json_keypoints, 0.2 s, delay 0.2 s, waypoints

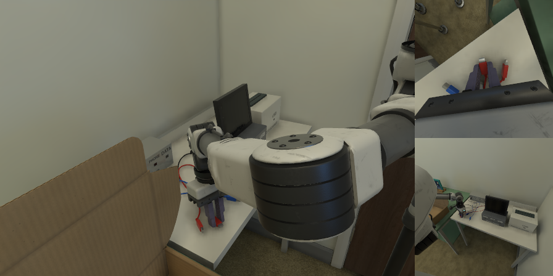R 619 40 13, -13 9 -99, 57 82 0, 17. Base. Camera 456 534 520, 30 -83 -46, -95 -31 -4
{"arm": {"points": [634.2, 29.4, 131.9, 608.3, 24.7, 13.4, 629.4, 55.0, 13.4]}, "base": [0.0, 0.0, 0.000]}

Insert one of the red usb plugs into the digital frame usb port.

{"arm": {"points": [633.8, 29.3, 162.0, 611.0, 29.0, 43.4, 626.7, 50.8, 43.4]}, "base": [-0.1, -0.1, 0.000]}
